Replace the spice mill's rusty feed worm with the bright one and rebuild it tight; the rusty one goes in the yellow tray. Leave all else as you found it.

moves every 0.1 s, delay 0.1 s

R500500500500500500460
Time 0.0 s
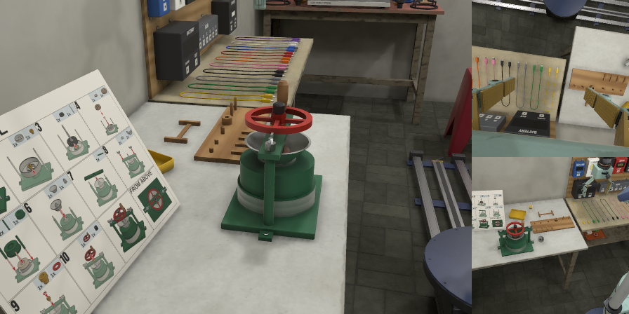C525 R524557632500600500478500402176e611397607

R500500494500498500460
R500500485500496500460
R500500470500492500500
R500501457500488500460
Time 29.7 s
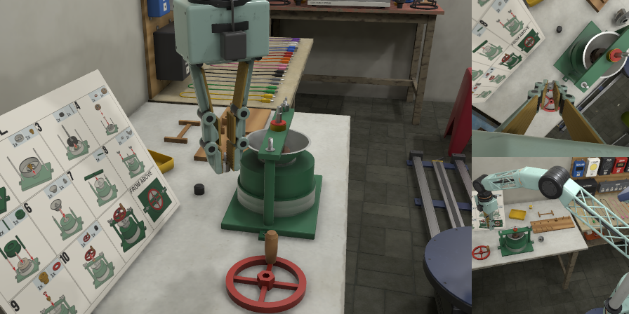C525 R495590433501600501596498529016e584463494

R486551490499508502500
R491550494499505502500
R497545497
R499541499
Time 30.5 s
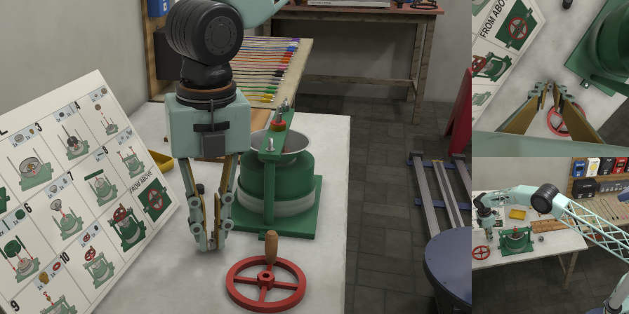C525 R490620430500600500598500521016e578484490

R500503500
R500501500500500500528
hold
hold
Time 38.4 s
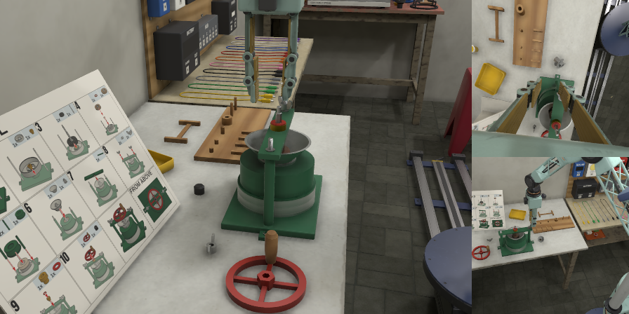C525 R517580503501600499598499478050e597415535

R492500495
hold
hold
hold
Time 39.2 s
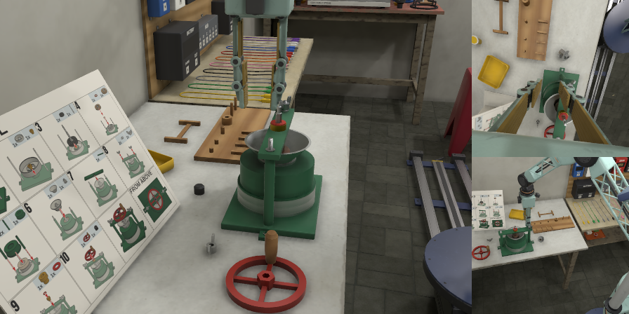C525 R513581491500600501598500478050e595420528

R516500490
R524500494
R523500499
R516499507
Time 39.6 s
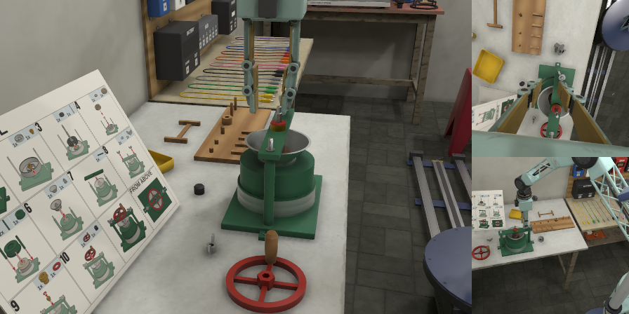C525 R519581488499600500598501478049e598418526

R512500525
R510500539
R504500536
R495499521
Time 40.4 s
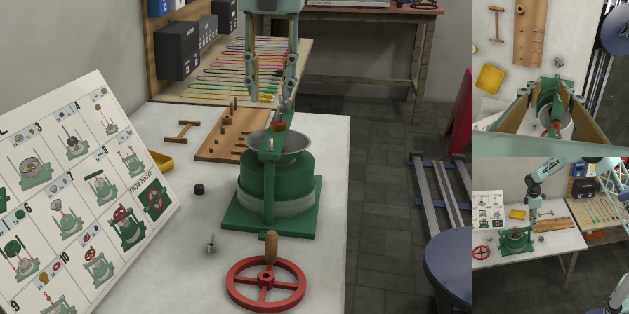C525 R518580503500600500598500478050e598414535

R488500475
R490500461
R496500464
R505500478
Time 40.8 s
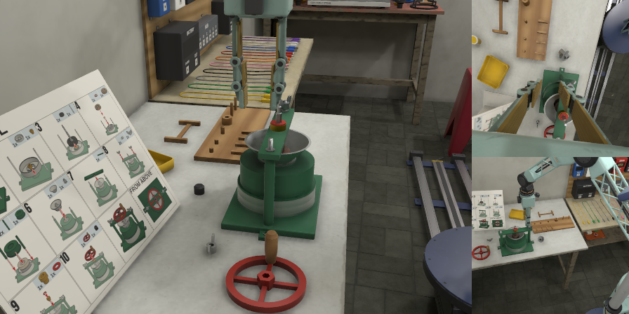C525 R513580491501600501598499478050e595420528

R517500490
R524500493
R523500499
R516500506
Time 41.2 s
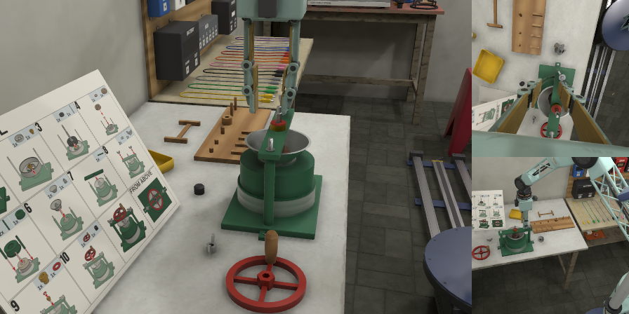C525 R520580488499600500598501478049e600416526

R510500515
R508500520
R509499514
R510498504
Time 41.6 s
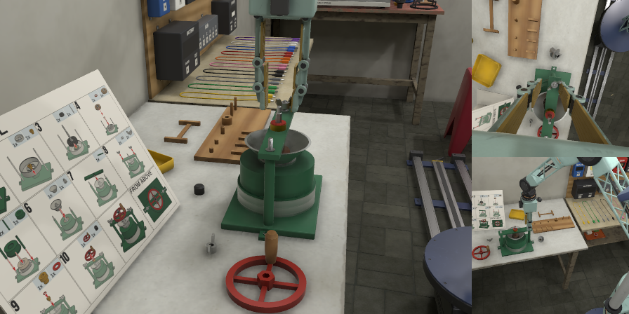C525 R524581494499600500597501478050e601414529

R508499499
hold
hold
R500500499500500499460
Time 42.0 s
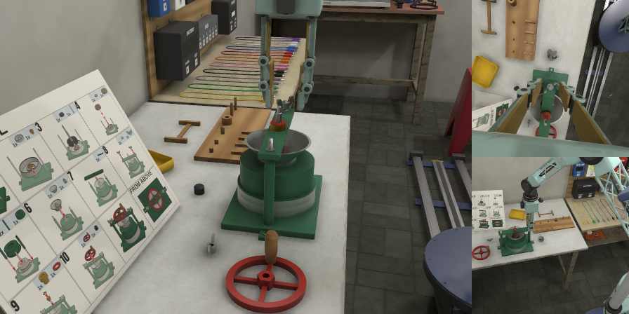C525 R526580494499600500598501478050e602412529

R500500499500500499460
R500500500500500500460
R500500500500500500460
R500500500500500500470
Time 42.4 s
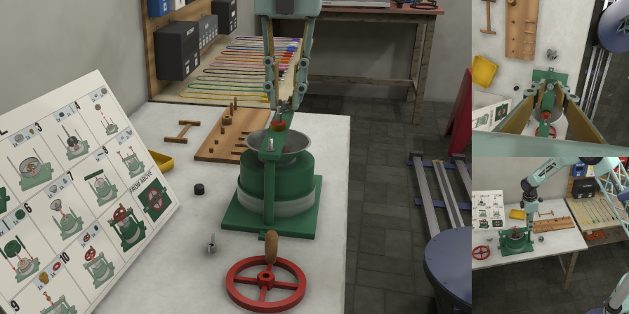C525 R526580494500600500598500478023e602412529

hold
hold
hold
R500500500500497500500
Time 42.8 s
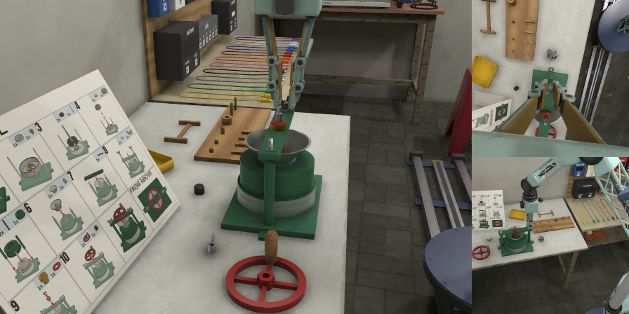C525 R526580494500600500598500478016e602412529

R500500500500483500500
R500500500500468500500
R500500500500460500500
R500500500500458500500
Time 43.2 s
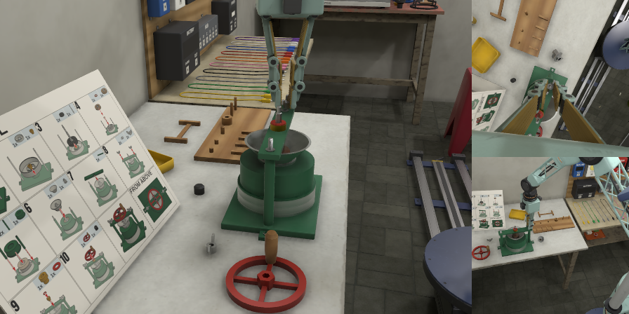C525 R526580494500600500600500509016e602412529

R500500500500458500500
R500499500500469500500
R500498500500485500500
R500498500
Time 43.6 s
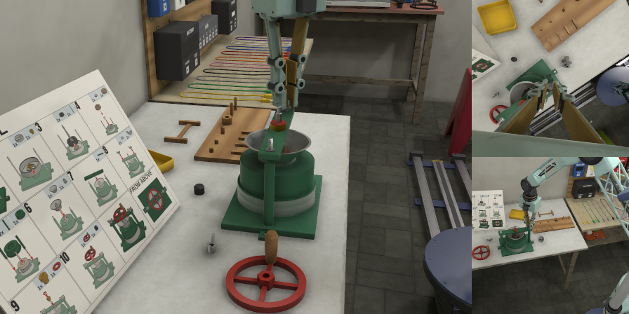C525 R526580494500600500583500556016e602412529

hold
hold
R500491500
R500482500
R500475500
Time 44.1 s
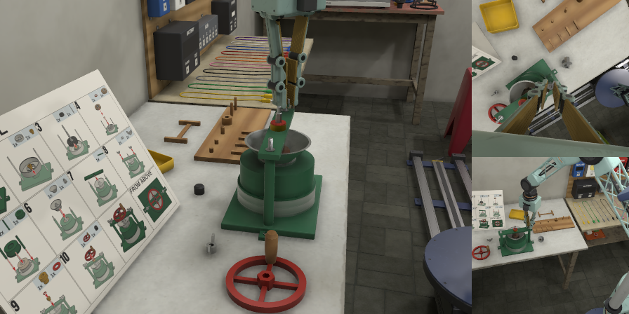C525 R526577494500600500582500557016e604410530

R498475500
R492483501500502499500
R484493502500504500500
R475506503500507500500
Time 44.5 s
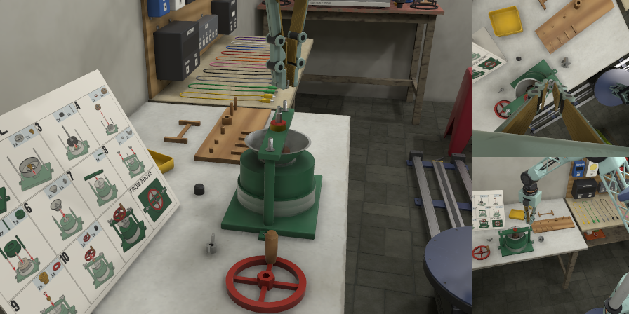C525 R525569494500600500583500556016e606407532

R471512504500508500500
R470517504500507500500
R474519503500506501500
R476523502500507502500
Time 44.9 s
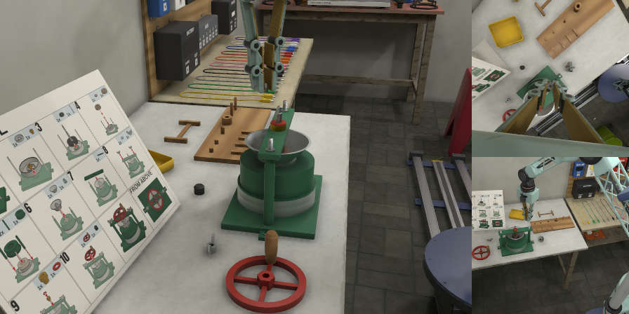C525 R513574496502600500589498546016e596418532

R475528503500508502500
R470534504500510502500
R466539504500511502500
R464542504499512502500
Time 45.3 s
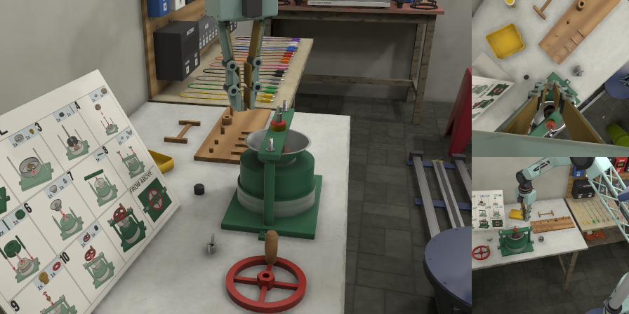C525 R501586497502600500594498534016e585431531

R466543504499511502500
R476543503499508503500
R487544501
R496542500500501503500
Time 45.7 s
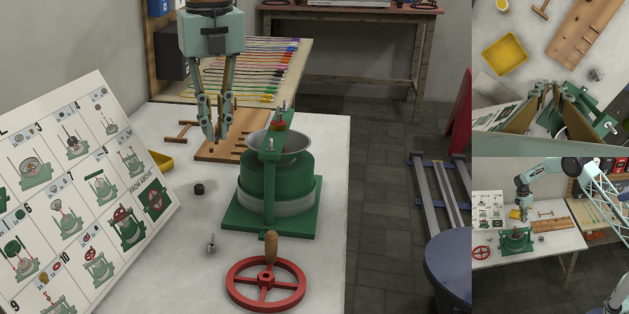C525 R489604499502600500598498521016e574447530

R499540500
R500532500
R500522500
R501512500
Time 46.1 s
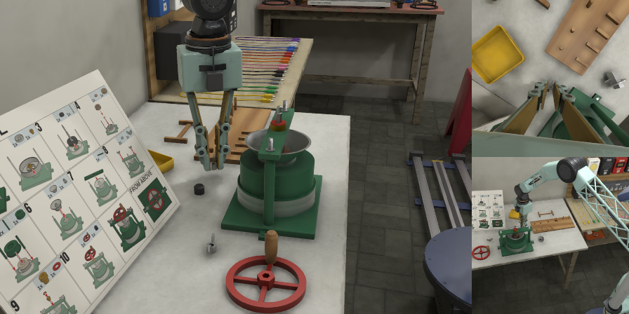C525 R489618499501600500598499521016e571454529

R501507500
R500503500
R500502500500500500528
hold
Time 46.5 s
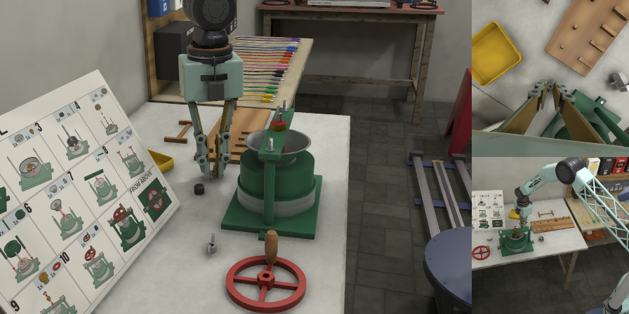C525 R489622499500600500598500521016e570456528

hold
hold
hold
hold
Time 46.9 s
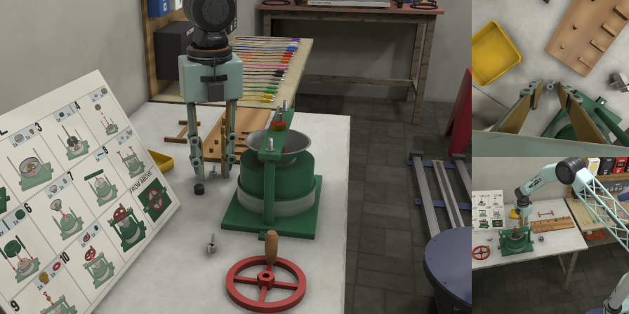C525 R489622499500600500598500521044e570457528

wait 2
R500491500
R500481500
R500471500
R500469500
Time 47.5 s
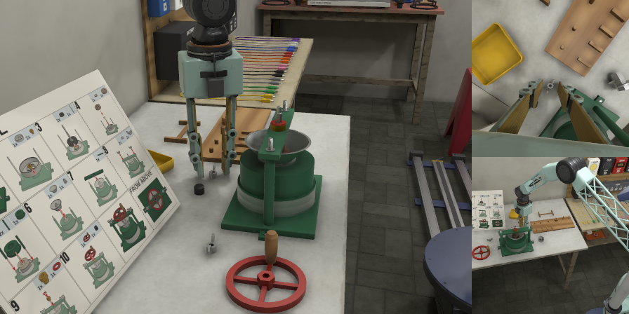C525 R489617499500600500598500521044e572452529

R500466499
R502463498
R509459492500504499500
R517455486500508499516
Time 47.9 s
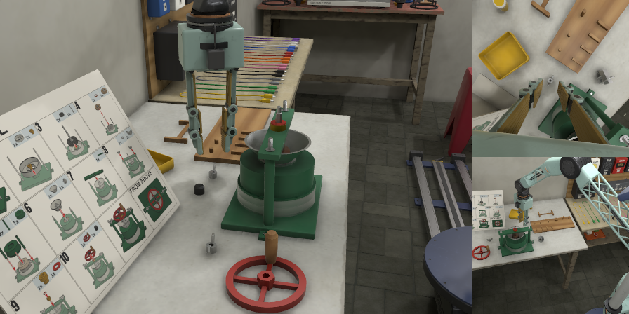C525 R489604498499600500598501521044e575445530

R522453480500511500500
R524454478501511499500
R526455477501512499500
R527457477500512498500
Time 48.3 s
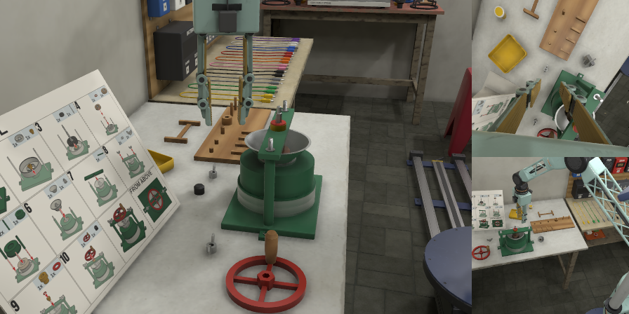C525 R497585491499600499600502508060e586431528

R526462477500511498500
R523470479500509498500
R518482483500506498500
R514490488500504499500
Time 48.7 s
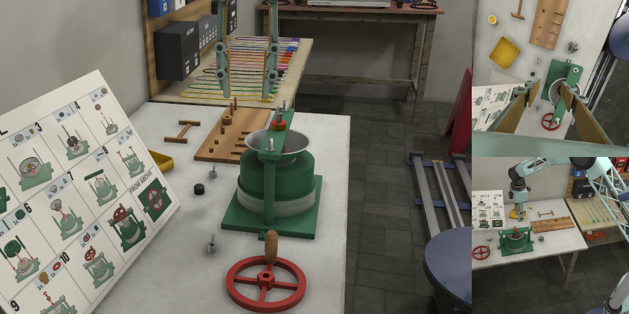C525 R508569482499600500600501492060e597419525

R513497488500504499500
R517499485500505499500
R520501483500506499500
R520503483500506499500
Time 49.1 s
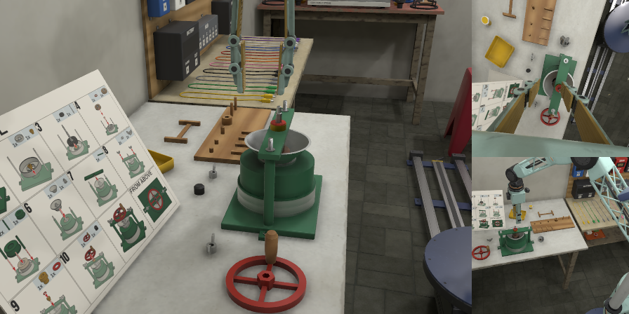C525 R514566476499600500599501485060e602416522

R516508486500505499500
R509517491
R504530497
R501537499
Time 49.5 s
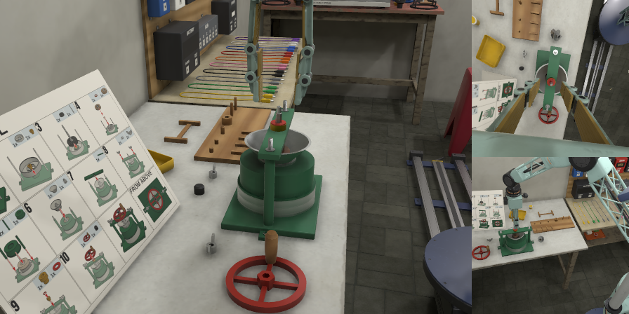C525 R520570470499600501598501478060e604416518

R500533500499500500500
R500524500
R500513500
R500507500
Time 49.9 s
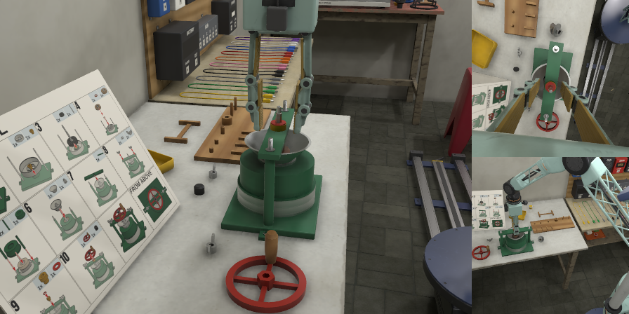C525 R521583470500600500598500478060e599423515

hold
hold
R500500500
R500500500500500500460
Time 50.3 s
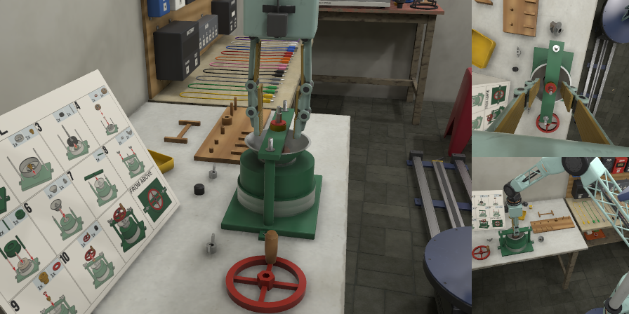C525 R521585470500600500598500478060e598424515

R500500500500500500460
R500500500500500500460
R500500500500500500460
R500500500500500500460
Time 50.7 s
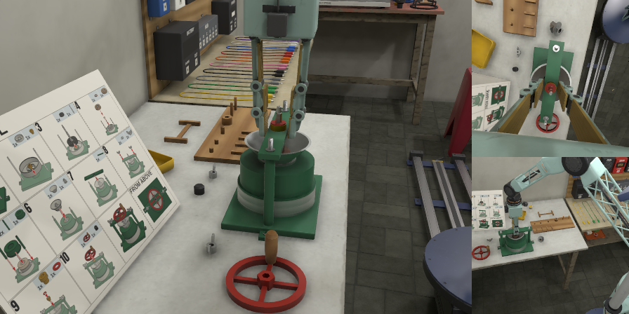C525 R521585470500600500598500478036e598424515

hold
hold
hold
R500492500
R500483500
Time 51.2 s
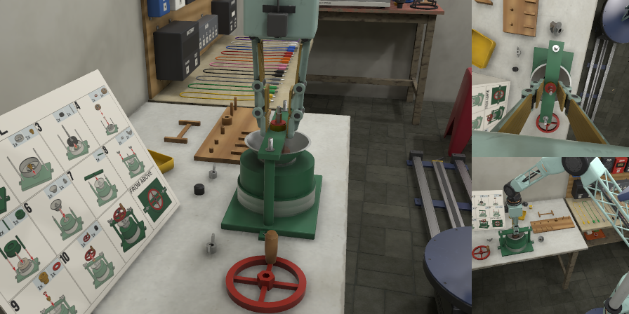C525 R521585470500600500598500478036e598424515

R500474500
R500471500
R500471500
R500471500
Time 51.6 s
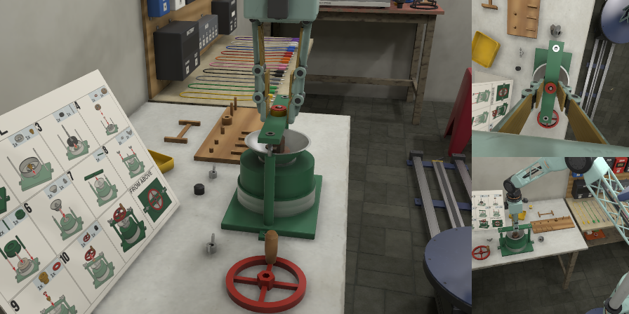C525 R521575470500600500598500478036e603418518

R500471500
R499472501
R494481509
R488492520
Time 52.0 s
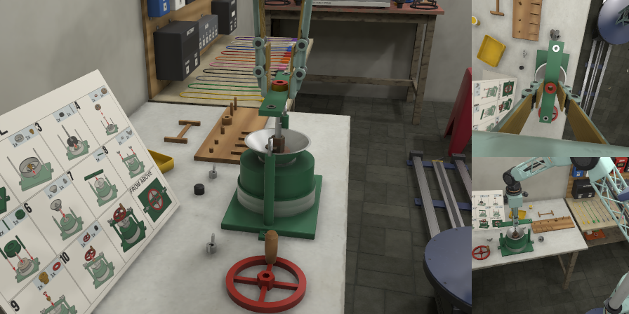C525 R520563470499600500598501478036e606413520

R480506532
R475514541
R473519545
R473518545
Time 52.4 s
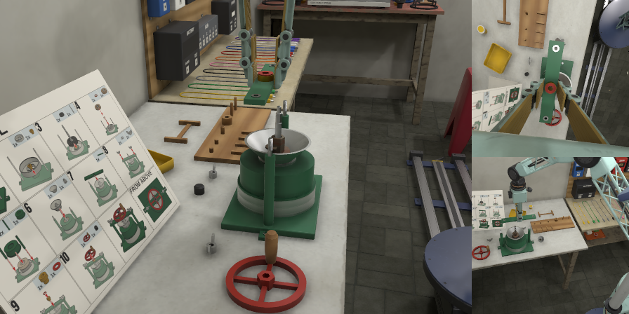C525 R514566482500600500598500478036e601415526

R474518544
R473519545
R473518545
R473518545
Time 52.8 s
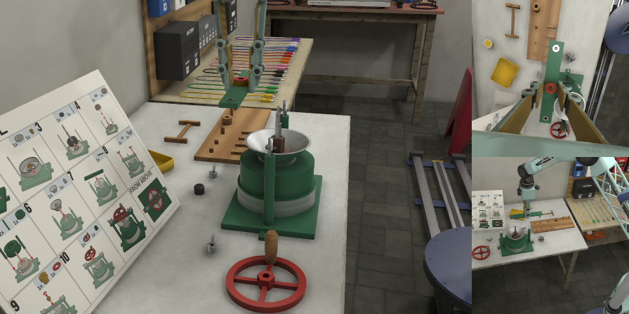C525 R503574501501600499598499478036e592420535

R473518545
R473518545
R474519545
R474519545
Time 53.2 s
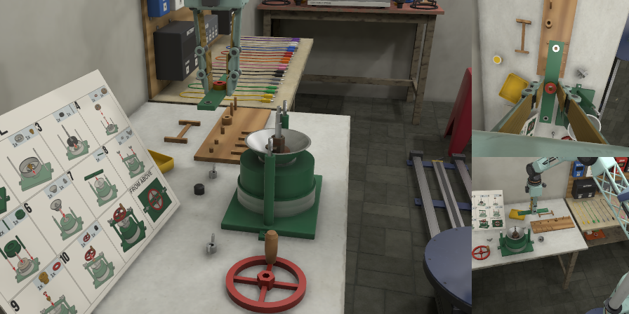C525 R490583522501600499598499478036e581429548

R473519544
R473518544
R473518545
R473518545
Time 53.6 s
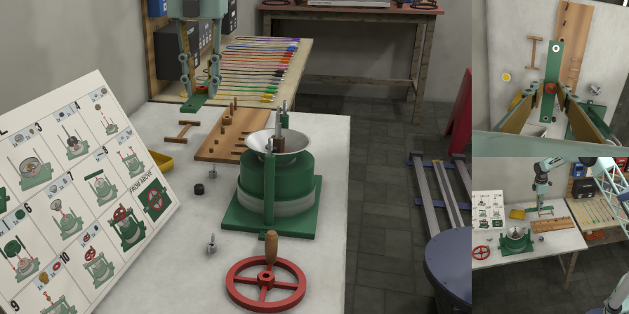C525 R479591541501600499598499478036e572439558

R473519544
R475520541
R482525529
R490530516
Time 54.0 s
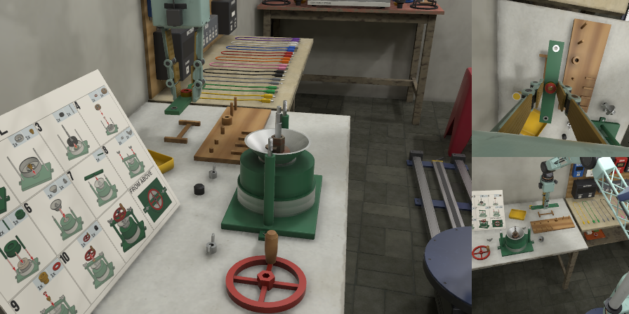C525 R469599559501600499598498478036e564450568

R496535505
R499537501
R501532499
R501522499
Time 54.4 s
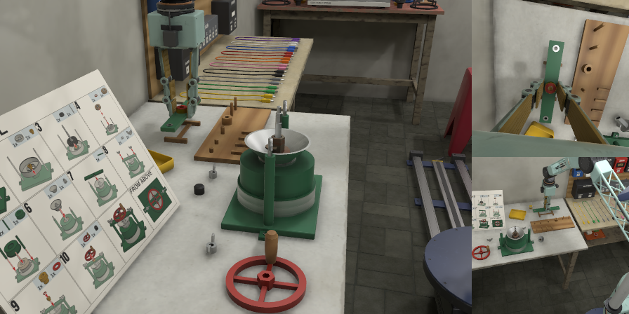C525 R467614561501600500598499478036e560459568

R501510499
R500506499
R500502499
R500502500500500500524
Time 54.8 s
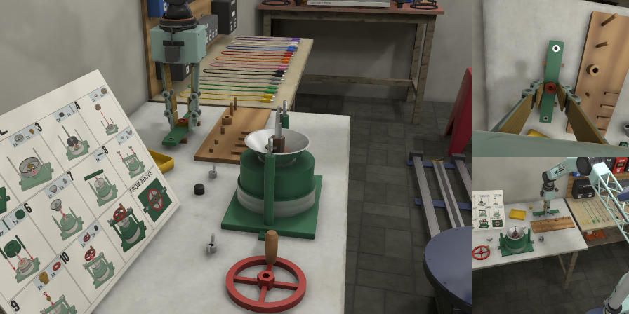C525 R467619561500600500598500478036e559461568

R500501500
hold
hold
hold
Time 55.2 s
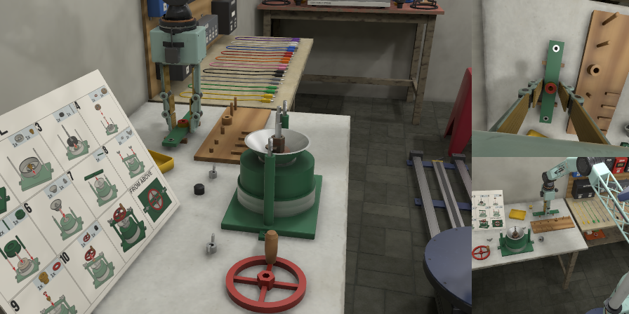C525 R467620561500600500598500478053e559461568

hold
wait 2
R500491500
R500480500
R500470500
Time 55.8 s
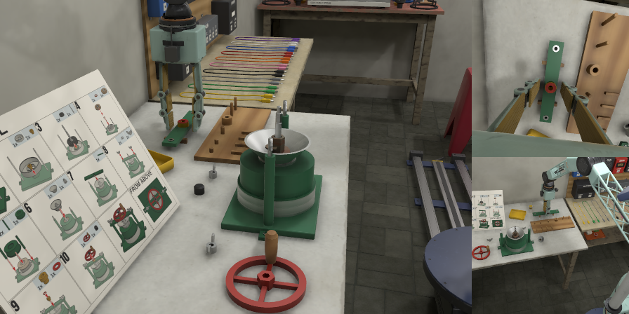C525 R467618561500600500598500478060e559461568

R501469500
R502468497
R505467492500501500484
R513471478500504499500
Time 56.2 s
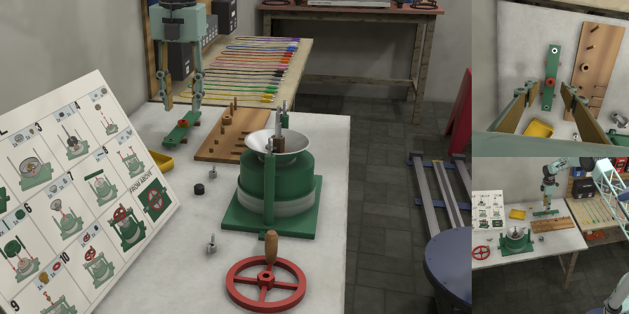C525 R468603560499600500598501478060e565449568

R522476464500506499500
R526479455500507499500
R529480453500508499500
R528479453500508499500
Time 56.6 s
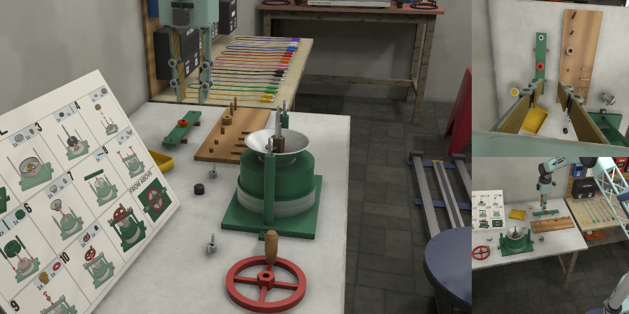C525 R476594545499600500595501470044e570441561

R528480453500508499500
R528480453500507498500
R528480453499507498500
R528480453499507498500
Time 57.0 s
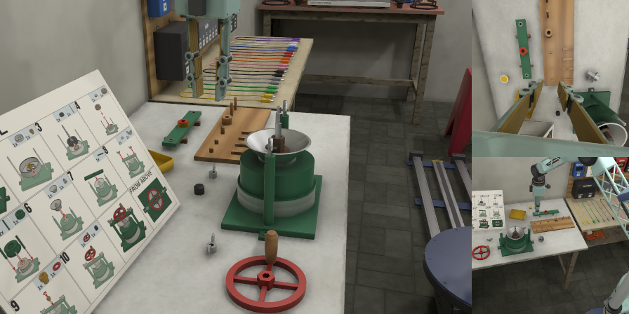C525 R489585523499600500591501458044e582428547

R528480454499508499500
R527481453500508499500
R528480453499508498500
R528480453499507498500
